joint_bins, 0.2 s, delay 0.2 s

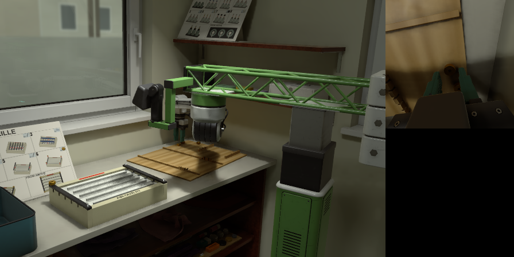R joints 71 94 -100 63 98 -83 -94, 797 -486 51, 0 0 -100, 100 -8 0, 36. Torso joints 267. Base. Camera -445 1355 678, 51 -82 -25, -84 -54 3

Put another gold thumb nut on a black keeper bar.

128 125 128 127 126 129 127 96 128 128 128 128
